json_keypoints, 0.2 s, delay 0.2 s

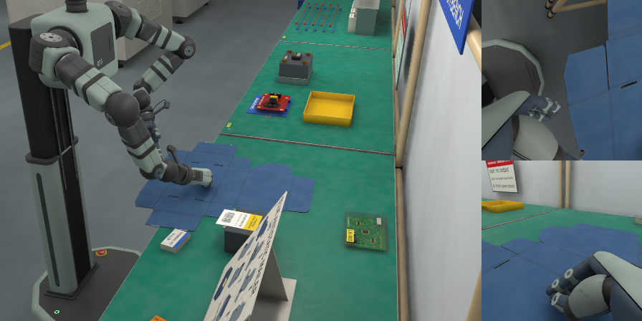R 463 -32 26, -14 73 -66, 98 21 3, 0, tips 10 37 101, 19 40 105, 2 42 106, -10 39 100. L 254 104 48, 61 -77 -17, 9 -14 99, 81, tips 12 10 103, 17 -86 105, 3 -90 105, -10 -90 102. Base. Camera 932 -1542 940, -20 86 -47, 97 23 2
{"right": {"points": [479.6, -119.6, 105.8, 453.0, -33.6, 25.8, 472.5, -29.4, 26.4], "thumb": [10.2, 36.9, 101.5], "index": [18.6, 39.8, 104.7], "middle": [2.2, 41.7, 105.6], "ring": [-9.6, 38.8, 100.1]}, "left": {"points": [180.9, 196.6, 67.9, 258.8, 96.6, 97.2, 249.4, 110.8, -1.9], "thumb": [12.3, 10.1, 103.3], "index": [17.5, -86.2, 105.2], "middle": [3.3, -89.9, 105.2], "ring": [-10.4, -89.7, 102.5]}, "base": [0.0, 0.0, 0.000]}

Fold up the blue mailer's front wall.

{"right": {"points": [476.9, -121.1, 97.1, 449.2, -35.8, 16.7, 469.0, -31.5, 17.0], "thumb": [10.8, 35.9, 101.8], "index": [19.0, 41.7, 105.1], "middle": [2.8, 41.4, 105.2], "ring": [-10.3, 42.4, 102.4]}, "left": {"points": [175.4, 179.0, 53.0, 258.6, 83.6, 83.4, 248.6, 96.3, -15.9], "thumb": [12.3, 10.4, 103.6], "index": [17.4, -89.0, 104.3], "middle": [3.3, -89.8, 104.8], "ring": [-10.4, -89.1, 102.6]}, "base": [0.0, 0.1, 0.000]}
